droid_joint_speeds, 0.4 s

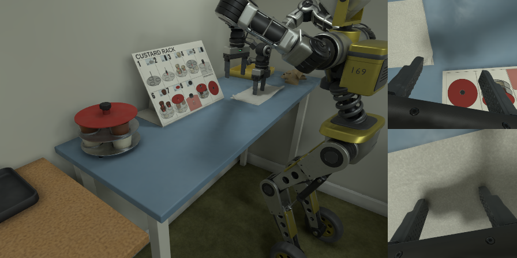R joints 114 9 -130 102 -69 53 67, 398 -33 15, 0 0 -100, 16 -99 0, 74. L joints 131 43 -126 115 -65 74 49, 389 180 147, 0 0 -100, 17 99 -1, 80. Torso joints 350. Base. Camera -344 1077 463, 66 -59 -46, -66 -75 0

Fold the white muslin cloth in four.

[0.00, -0.01, 0.00, 0.00, -0.01, 0.00, 0.01, 0.36, 0.00, 0.00, 0.00, 0.00, 0.00, 0.00, 0.00, 0.27, 0.000, 0.000, 0.000, 0.000]
